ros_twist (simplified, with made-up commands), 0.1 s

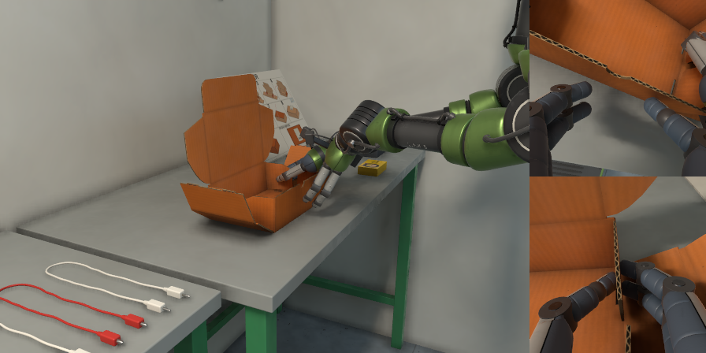R 584 -104 41, 85 0 -52, 1 -100 0, 0, tips 0 -6 144, 12 9 147, -12 8 146. L 447 4 58, 54 -11 -84, 23 -93 27, 53, tips 0 36 145, 12 -34 147, -12 -34 146. Base. Camera 39 954 387, 47 -84 -28, -87 -49 -1

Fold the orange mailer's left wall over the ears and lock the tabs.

right_twist: {linear: {x: 0.000, y: 0.000, z: 0.000}, angular: {x: 0.00, y: 0.00, z: 0.00}}
right_gripper: {position: 0.000}
right_thumb: {thumb_x: 0.000, thumb_y: 0.000, thumb_z: 0.000}
right_index: {index_x: 0.000, index_y: 0.000, index_z: 0.000}
right_middle: {middle_x: 0.000, middle_y: 0.000, middle_z: 0.000}
left_twist: {linear: {x: 0.000, y: 0.000, z: 0.000}, angular: {x: 0.00, y: 0.00, z: 0.00}}
left_gripper: {position: 0.053}
left_thumb: {thumb_x: 0.000, thumb_y: 0.000, thumb_z: 0.000}
left_index: {index_x: 0.000, index_y: 0.000, index_z: 0.000}
left_middle: {middle_x: 0.000, middle_y: 0.000, middle_z: 0.000}
cmd_vel: {linear: {x: 0.000, y: 0.000}, angular: {z: 0.00}}
